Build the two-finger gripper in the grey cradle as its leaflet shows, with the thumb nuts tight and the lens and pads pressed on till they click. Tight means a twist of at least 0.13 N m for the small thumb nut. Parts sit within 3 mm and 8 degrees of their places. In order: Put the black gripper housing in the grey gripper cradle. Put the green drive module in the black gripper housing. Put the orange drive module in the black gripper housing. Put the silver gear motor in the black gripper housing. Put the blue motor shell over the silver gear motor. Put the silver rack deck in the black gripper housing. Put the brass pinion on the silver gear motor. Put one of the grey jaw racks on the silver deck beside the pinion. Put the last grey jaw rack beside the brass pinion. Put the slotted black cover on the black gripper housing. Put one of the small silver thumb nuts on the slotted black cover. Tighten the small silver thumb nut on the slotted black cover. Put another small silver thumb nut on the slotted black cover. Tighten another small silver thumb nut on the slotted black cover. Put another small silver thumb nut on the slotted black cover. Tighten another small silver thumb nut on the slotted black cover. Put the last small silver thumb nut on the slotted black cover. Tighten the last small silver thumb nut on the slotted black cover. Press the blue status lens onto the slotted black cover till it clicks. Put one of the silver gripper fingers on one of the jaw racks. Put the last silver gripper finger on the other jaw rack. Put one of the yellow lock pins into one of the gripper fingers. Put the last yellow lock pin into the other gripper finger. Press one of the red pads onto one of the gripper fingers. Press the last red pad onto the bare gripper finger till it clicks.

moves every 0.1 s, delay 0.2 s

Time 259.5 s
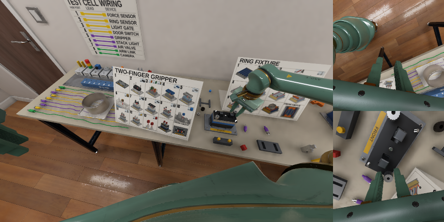C553 R587616333500600500440500580023e629544276 L413566274500600500439500579025e363535226

R500500499499449500500
R500500500499469500500
R500499500500489500500
R500499500
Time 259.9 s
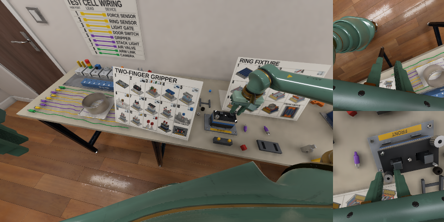C553 R587616333500600500401500516023e629544276 L413566274500600500439500579025e363535226

hold
R500500500500504500489
R500500500500524500500
R499500500500544500500
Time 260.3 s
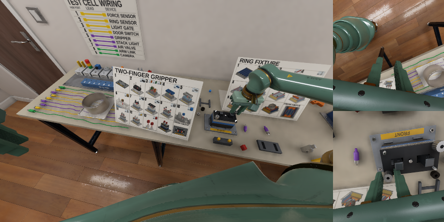C553 R587616333500600500401500513023e629544276 L413566274500600500439500579025e363535226

R499500500501553500500
R499500500501555500500
R499500500500555500500
R499500499500555501500
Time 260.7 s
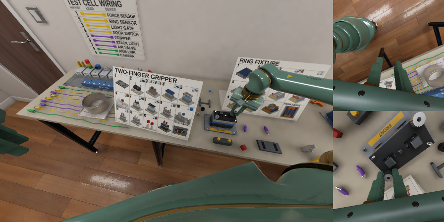C553 R587616333500600500429500570017e629544276 L413566274500600500439500579025e363535226

R499500499501555501500e500496501
R499500499501547500514
R499499500500508500506
R500499500500467500500
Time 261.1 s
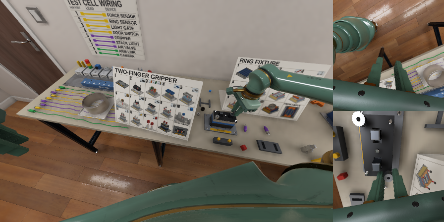C553 R587616333500600500503500600019e629544276 L413566274500600500439500579025e363535226

R501500500500448500500
R501500499500445500500
R500499499499445500500
R500499500499445500500
